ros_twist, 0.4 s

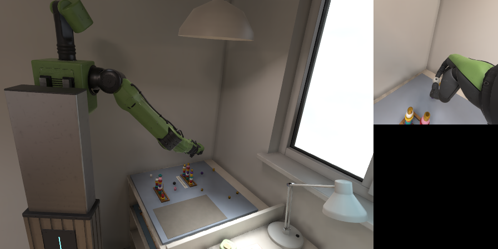R 447 -570 948, 48 6 -88, 65 -69 31, 6, tips 17 31 107, 18 60 108, 7 44 66, -10 42 59. Base. Camera -880 -464 1624, 94 -3 -33, -1 -100 7

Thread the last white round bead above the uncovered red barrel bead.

twist: {linear: {x: -0.196, y: 0.111, z: -0.053}, angular: {x: 0.07, y: 0.14, z: 0.59}}
gripper: {position: 0.002}
thumb: {thumb_x: 0.000, thumb_y: 0.000, thumb_z: 0.000}
index: {index_x: 0.000, index_y: 0.000, index_z: 0.000}
middle: {middle_x: 0.000, middle_y: 0.000, middle_z: 0.000}
ring: {ring_x: 0.000, ring_y: 0.000, ring_z: 0.000}
cmd_vel: {linear: {x: 0.000, y: 0.000}, angular: {z: 0.000}}
